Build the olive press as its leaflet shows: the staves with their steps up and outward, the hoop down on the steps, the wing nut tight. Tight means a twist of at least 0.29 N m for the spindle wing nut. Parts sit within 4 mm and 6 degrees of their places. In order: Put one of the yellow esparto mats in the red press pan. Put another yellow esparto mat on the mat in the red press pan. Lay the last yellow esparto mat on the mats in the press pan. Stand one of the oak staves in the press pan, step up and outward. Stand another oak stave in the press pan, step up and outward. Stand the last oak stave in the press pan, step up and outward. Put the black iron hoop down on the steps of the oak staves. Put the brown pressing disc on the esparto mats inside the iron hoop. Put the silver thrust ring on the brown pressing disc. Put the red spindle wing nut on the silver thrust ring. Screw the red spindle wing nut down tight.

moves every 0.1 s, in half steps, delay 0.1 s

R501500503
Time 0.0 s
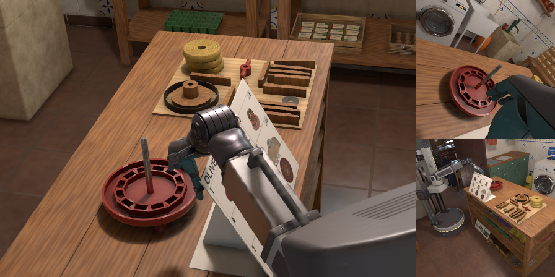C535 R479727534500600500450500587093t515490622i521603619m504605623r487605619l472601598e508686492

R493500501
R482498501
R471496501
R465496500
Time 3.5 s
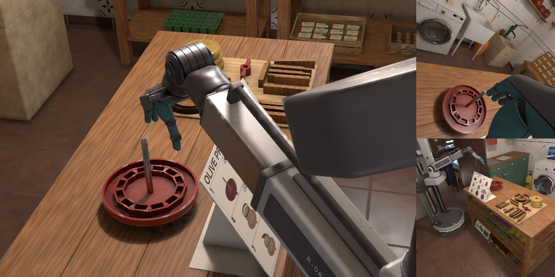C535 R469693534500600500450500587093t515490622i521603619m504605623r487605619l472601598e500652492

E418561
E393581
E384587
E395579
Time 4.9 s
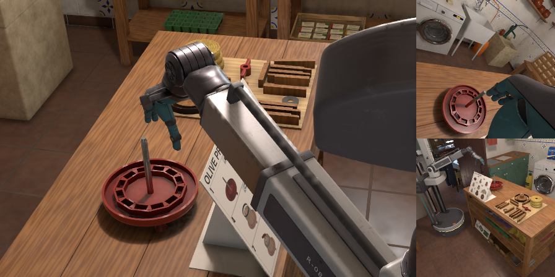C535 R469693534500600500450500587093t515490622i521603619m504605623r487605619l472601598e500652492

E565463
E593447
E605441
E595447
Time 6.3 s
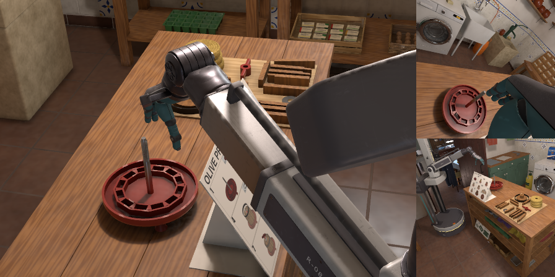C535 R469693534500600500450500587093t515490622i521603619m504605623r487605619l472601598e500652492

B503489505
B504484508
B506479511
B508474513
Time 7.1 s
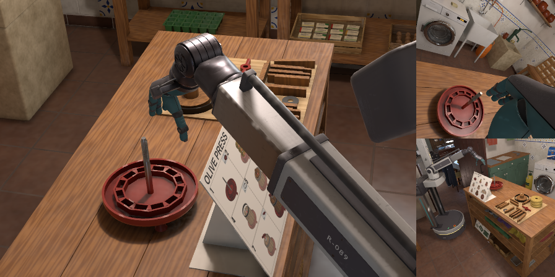C535 R473693542500600500444500583093t515490622i521603619m504605623r487605619l472601598e506652503

B515451524
B516448526
B517444527
B518441529
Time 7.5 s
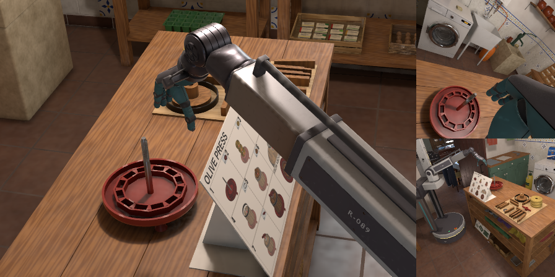C535 R476693551500600500438500578093t515490622i521603619m504605623r487605619l472601598e512652515

B519438531
B520436532
B521433533
B522431534
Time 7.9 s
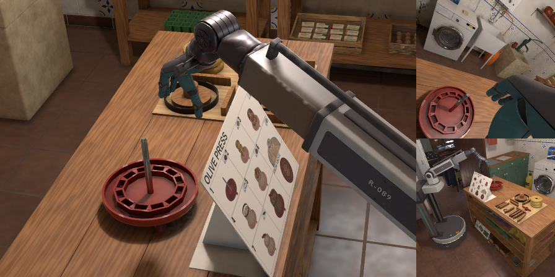C535 R479693563500600500431500572093t515490622i521603619m504605623r487605619l472601598e518652530

B522429535
B522428536
B523428536
B523427536
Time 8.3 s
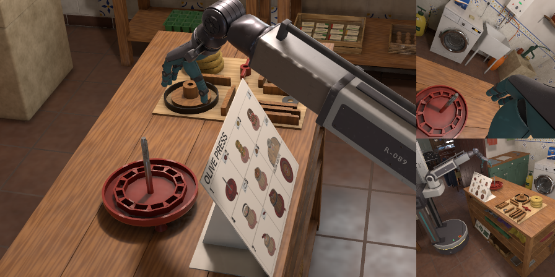C535 R481693576500600500423500564093t515490622i521603619m504605623r487605619l472601598e523652547

B523427536
B523427536
B523428536
B523429535
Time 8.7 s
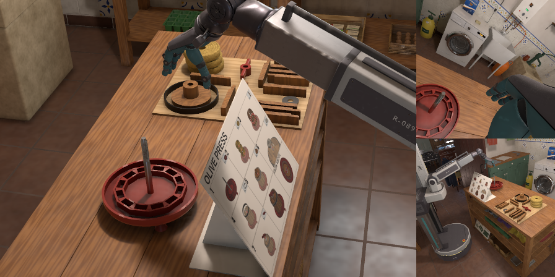C535 R481693589500600500417500556093t515490622i521603619m504605623r487605619l472601598e526652565

B522430535
B521432534
B520434533
B520436531
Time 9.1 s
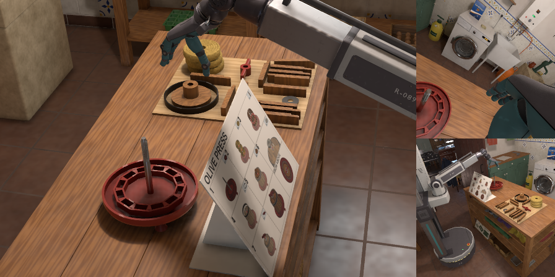C535 R480693602500600500412500547093t515490622i521603619m504605623r487605619l472601598e527652582

B519439530
B518442529
B517445527
B516449525
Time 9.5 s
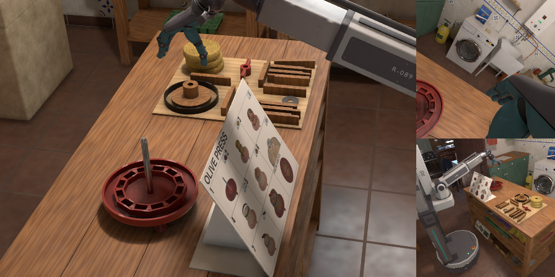C535 R478693613500600500408500539093t515490622i521603619m504605623r487605619l472601598e527652597

B514453524
B513457522
B512461519
B510465517
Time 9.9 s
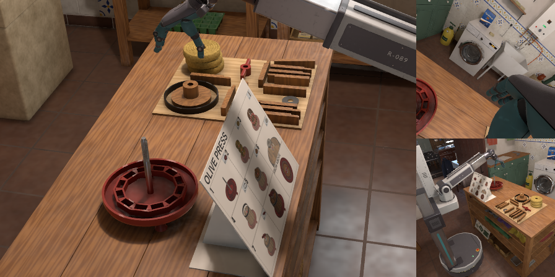C535 R476693621500600500406500533093t515490622i521603619m504605623r487605619l472601598e526652608

B509470515
B507475512
B506480510
B504485507
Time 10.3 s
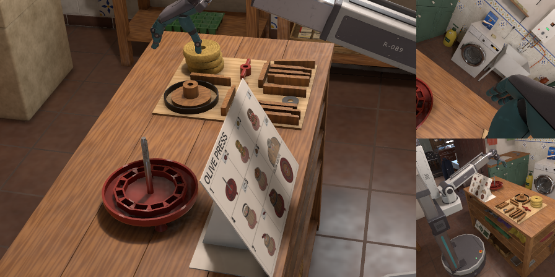C535 R475693625500600500404500530093t515490622i521603619m504605623r487605619l472601598e525652615

B503490505
hold
hold
hold
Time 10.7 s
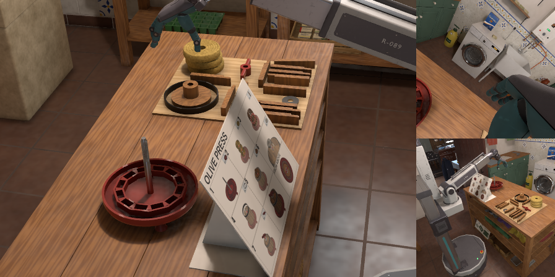C535 R474693626500600500404500529093t515490622i521603619m504605623r487605619l472601598e525652616

hold
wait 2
Rt500497500i500504499m500501500
Rt500489497i500513494m500508496r500504498l500501499
Rt500481491i500520487m500517489r500512493l499507496
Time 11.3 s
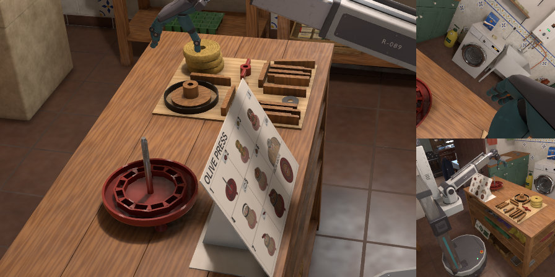C535 R474693626500600500404500529093t515488622i521606618m504606623r487606619l472602598e525652616

Rt499478486i500522483m500524483r500518489l498515488
Rt500483486i500513488m500516487r500520485l497519481
Rt500492492i500508492m500508492r500513489l498514486
Rt501497495i500503496m500504495r500506494
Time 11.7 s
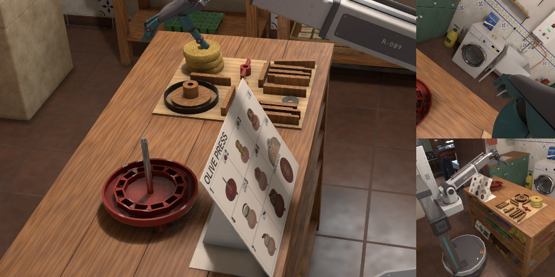C535 R474693626500600500404500529093t514464608i521628602m504629607r487626606l469619584e525652616

Rr500505495l499504495
Rt500500499i500496503m500499501r500499500l501500500
R502508515i500498501m500499501
R504516535500502500500t500505504i500497502m500498501
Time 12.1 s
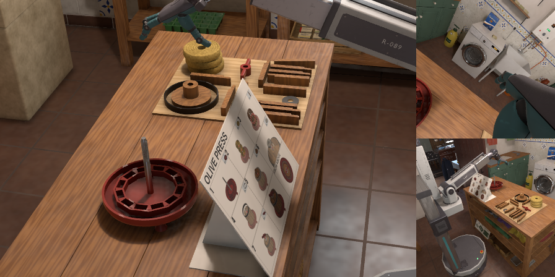C535 R474693626500600500404500529093t515463605i521629601m504630604r487630602l469623579e525652617

R507528561498506501500t500501500r500501500l500499501
R508538583494512501500t500501500i500501500m501500500r500500501
R511548604490522503500t500508505i500496503m500497502
R515556618489532504500t500501501i500501500m500501500l500501498
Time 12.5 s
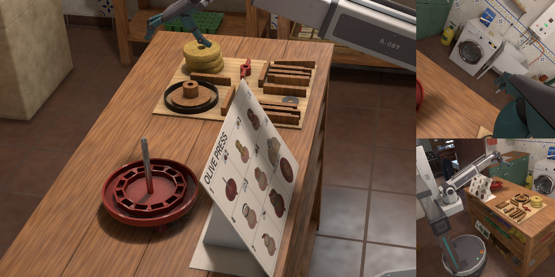C535 R476700640499600497406500535093t515465607i521628601m504629605r487629603l469621580e526659630

R516560625490538506500i500499501m500499502l500500501
R516560625489540509500m500500501l500500501
R516558625489540509500
R516560625489540509500
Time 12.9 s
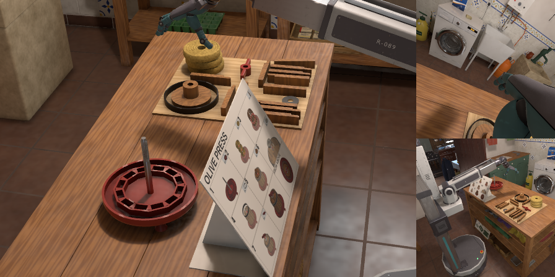C535 R479712665492599489419500559093t515467608i521627603m504628607r487629604l469621580e529670649

R516560625492540509500
R516560625493540511500
R517560622493540511500
R517560622494540513500
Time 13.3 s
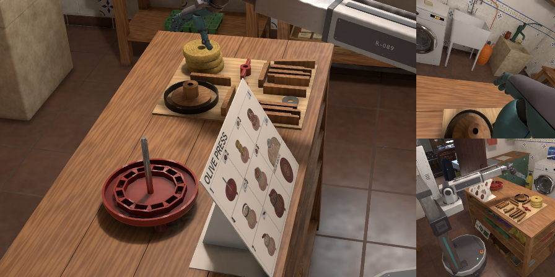C535 R482725691481597485439501579093t515466607i521626603m504628607r487629604l469621581e532682668

R517560622495542512500
R517560622495540512500
R516560620496540514500
R516560620498538513500
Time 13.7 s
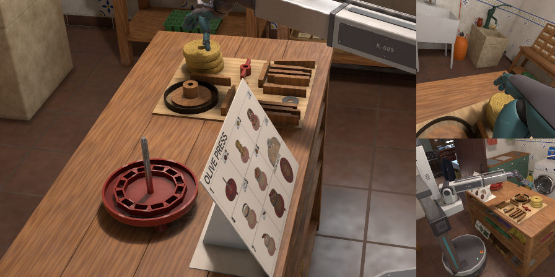C535 R485738717469594487464501593093t515466607i521626603m504628607r487629604l469621581e533694685

R513554608499530510500
R511546593500520507500
R507534568502510503500
R504522546
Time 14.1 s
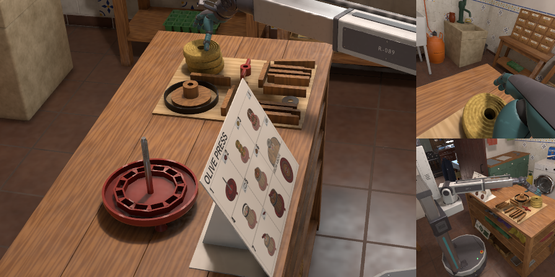C535 R488748739461592492482501598093t515466607i521626603m504628607r487628604l469621581e534704700

R501510522503502501500
hold
R500500500
hold
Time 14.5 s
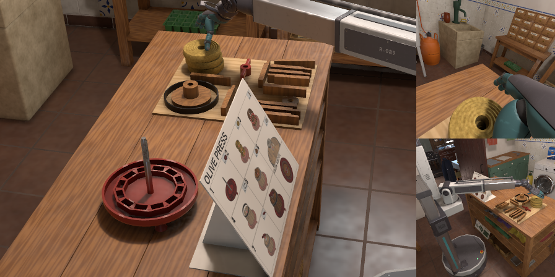C535 R488750744460591493483500599093t515466607i521626603m504628607r487628604l469621581e534705702

hold
hold
hold
R497500499
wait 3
R497512502
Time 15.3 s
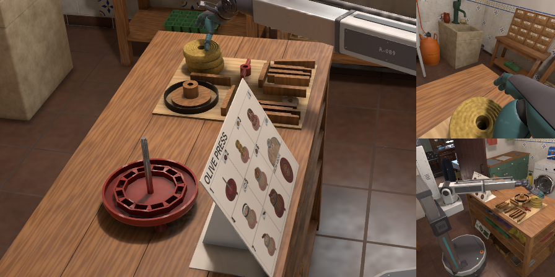C535 R488750743460591494483500599093t515466607i521626603m504628607r487628604l469621581e534705702

R496526505
R495536507
R495538507
R495534507
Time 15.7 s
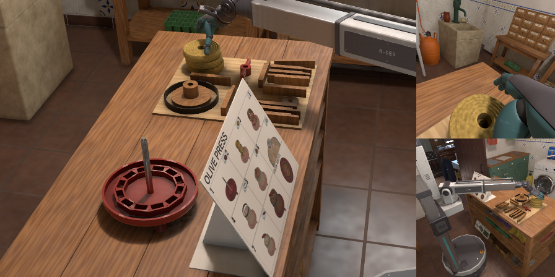C535 R487756745460591493483500599093t515466607i521626603m504628607r487628604l469621581e533711703

R496526505
hold
R500504500
Rt500502501i500498502m500498502r500497502l501498502
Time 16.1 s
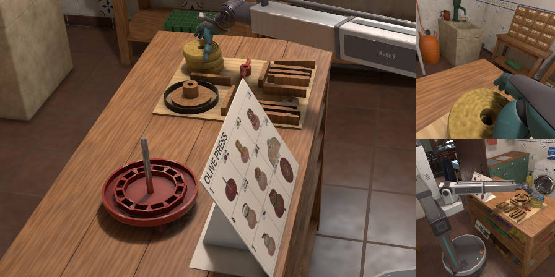C535 R487760745460591493483500599093t515466607i521626603m504628607r487628604l469621581e532714704

Rt500505503i500495504m500495504r500493505l502496505
Rt500507507i500492507m500491507r500490508l502493508
Rt500511508i500490508m500490508r500489508l502492509
Rt500511506i500489508m500489508r500489508l501491509
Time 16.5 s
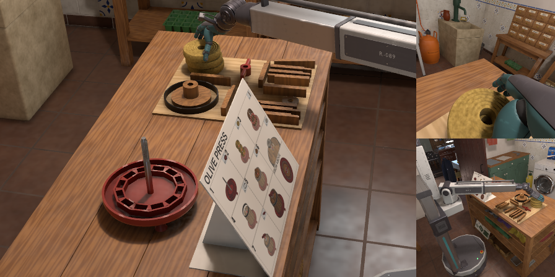C535 R487761745460591494483500599093t515472612i521620608m504621612r488620610l471616587e532714704

Rt500510505i500489507m500489507r500489507l501490508
Rt500506505i500498500m500500499r500499500l500497502
Rt499503501m500501497r500499500
Rt498503501i499496501m500498500r500497501l500502499
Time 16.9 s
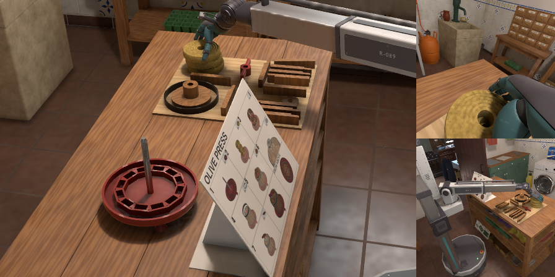C535 R487760746460591494483499599093t516477617i522614613m504616617r487614614l472607595e532714704

Rt498506502i499494503m500496502r500499500l500498502
Rt499508503i499494504m500496503
Rt500510503i499493503m500496502l500496502
Rt500511503i499492503m500495502l500497502
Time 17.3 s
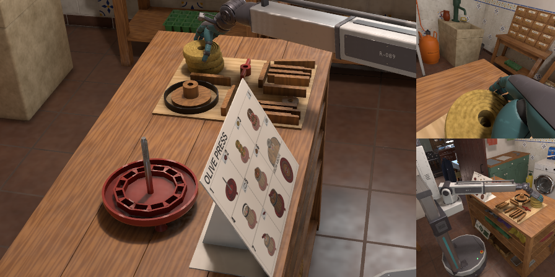C535 R487760745460591494483499599093t514479617i521613614m504615617r487614614l472606596e532714704

R497500499497500499500t500512503i499491503m500494502r500501500
R496488498t500513504i499490504m500493502
R494472490t501514504
R487456473500502500500t501515504i499489504m501492502r500498501
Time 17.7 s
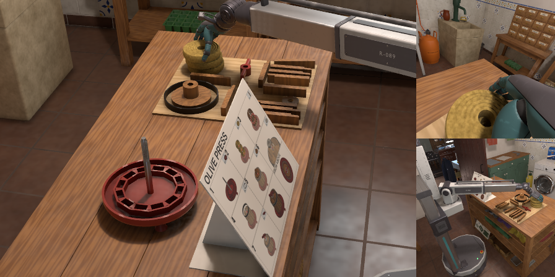C535 R486759745460591493483500599093t514481617i521613614m503614618r487615614l472603597e532712703

R476446454500504500500t501516504i499489504
R464444429500508500500t500517505r500497501
R456442410500514500500t500519505i499488505m501491503
R449444395500518500500
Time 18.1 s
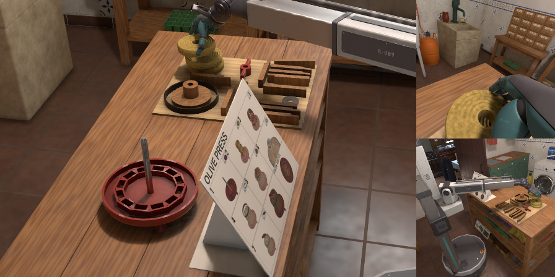C535 R481748733460591495488500599093t515481617i521612614m504614618r487613615l472603597e525702689

R447446392500518500500t500521505i499487504r500499500
R446450390499518498500
R444448389499520498500
R444448389500520500500t499522505i499488504m501491502r500501500
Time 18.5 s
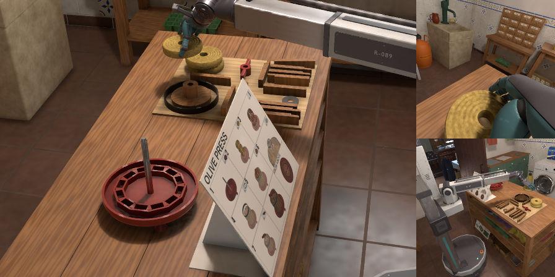C535 R470736711460591501502500600093t515481617i521612614m504614618r487612614l472603597e513692666

R445448391500520500500
R445450391498520501500
R447450395498518501500
R454456407499514498500t500521505r500498501
